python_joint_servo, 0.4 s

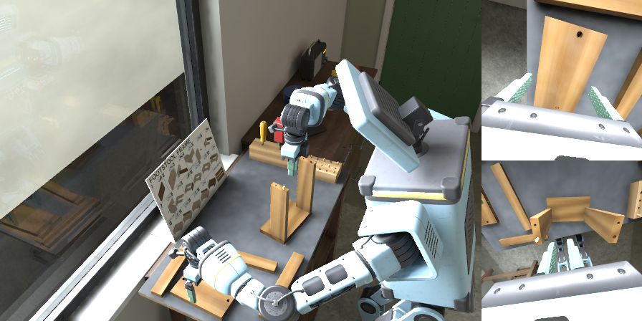R joints 122 10 -80 95 105 -101 87, 403 14 1157, 0 0 -100, 0 -100 0, 22. L joints 75 45 -51 75 64 -97 18, 556 391 905, -1 0 -100, -3 -100 0, 110. Torso joints 472. Base. Camera 37 1062 2078, 37 -69 -62, -89 -45 -4
right.servo_j([2.130, 0.182, -1.396, 1.659, 1.839, -1.767, 1.520])
right.gripper.move(0.022)
left.servo_j([1.307, 0.785, -0.893, 1.302, 1.121, -1.693, 0.321])
left.gripper.move(0.110)
torso.move(0.472)
base.move(0.000, 0.000, 0.000)

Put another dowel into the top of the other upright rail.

right.servo_j([2.152, 0.499, -1.435, 1.942, 1.897, -1.733, 1.482])
left.servo_j([1.306, 0.784, -0.894, 1.299, 1.120, -1.692, 0.320])
